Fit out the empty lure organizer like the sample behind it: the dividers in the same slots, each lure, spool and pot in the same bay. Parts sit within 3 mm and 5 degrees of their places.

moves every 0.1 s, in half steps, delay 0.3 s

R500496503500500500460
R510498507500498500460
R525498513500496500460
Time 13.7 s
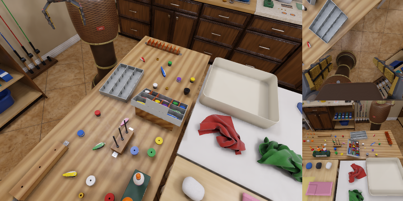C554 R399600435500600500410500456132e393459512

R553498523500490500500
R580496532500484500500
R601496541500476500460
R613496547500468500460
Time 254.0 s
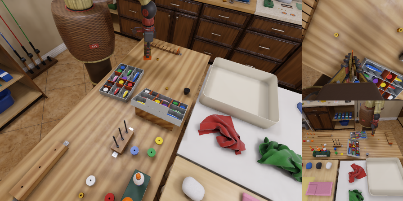C554 R499652451500600500511500401002e458489470

R411502422498536501500
R421506429498528501500
R434512440498518501500
R455518461498508501500
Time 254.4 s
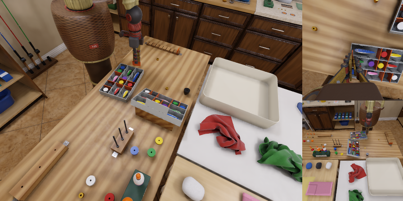C554 R481653435501600500481500402002e448487459

R476520478
R491512492498500501500
R496502498
hold
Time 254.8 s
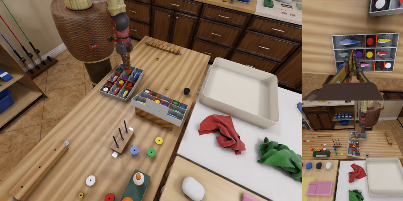C554 R467655423501600501466501406002e441489450

hold
hold
R497500500
R497502500
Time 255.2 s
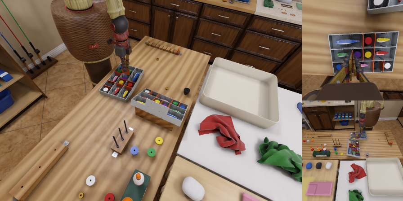C554 R467657422500600500466500406002e441490448

R497504502
R497504502
R497504502
R498506501
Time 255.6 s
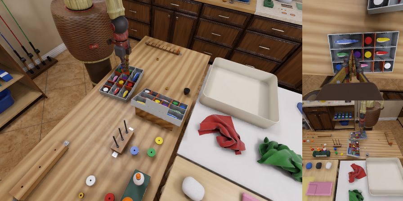C554 R466658422500600500466500406002e441491448

R498508501
R498508501
R497508500
R496510501
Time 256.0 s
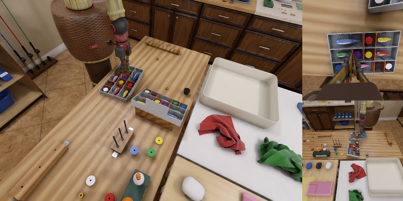C554 R466659422500600500466500406002e442492448

R496508501
R497508502
R497508502
R496508501
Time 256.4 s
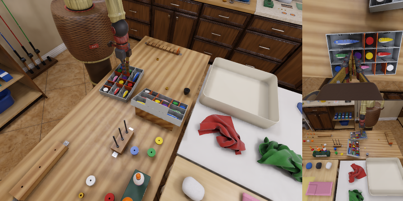C554 R467662422500600500466500406002e443494447

R496508501
R496510501
R497510502
R497510502
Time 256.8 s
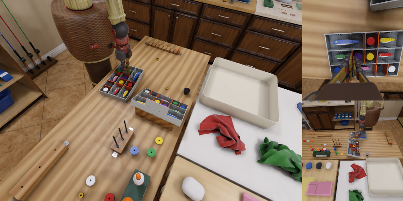C554 R467664422500600500466500406002e444496446

R496506501500500500510
R496502501500500500507
hold
hold
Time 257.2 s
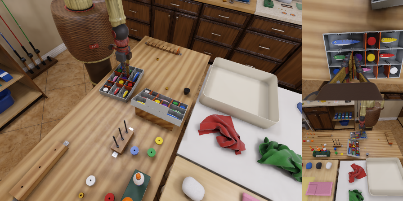C554 R467666422500600500466500406002e444498445

hold
R500496500
hold
hold
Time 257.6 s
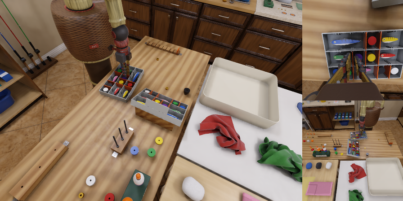C554 R466667422500600500466500406013e445498444

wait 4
R498496501
hold
hold
R498480501
R504464505500498500500
R523454520500492500500
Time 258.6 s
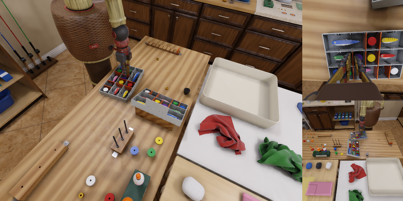C554 R467667422500600500466500406013e445498445

R544460542500486500500
R572470561500476500500
R590482572500468500500
R598492579502460499500
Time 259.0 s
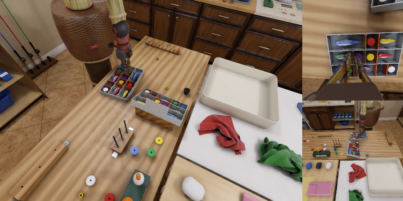C554 R468662423500600500468500405013e444494448

R596496580502456499500
R592498578502452499500
R591496577502448499500
R591498577502446499500
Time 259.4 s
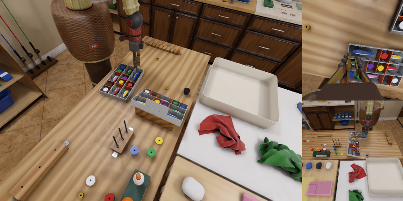C554 R485658437500600499489499401013e453492459

R591498577502446499500
R592496575502446499500
R590496575503444498500
R590496575503446498500
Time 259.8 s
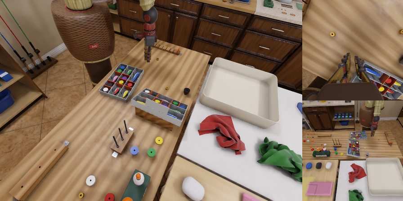C554 R504658453499600499524499403013e463494471

R591498577502448499500
R594498577500450497500
R593498580502452499500
R595496579502456499500
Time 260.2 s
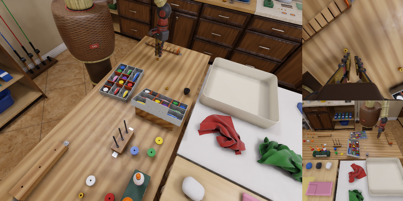C554 R523658468499600500558500419013e472498481

R594496577502462499500
R584498572500470497500
R572502561500480497500
R551504544500490497500
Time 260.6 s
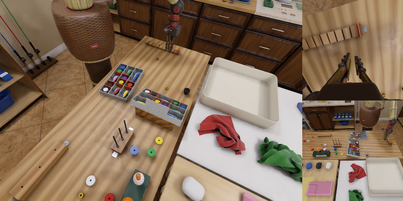C554 R540658482499600500580501440013e480505491

R532506529502496499500
R514502512
hold
hold
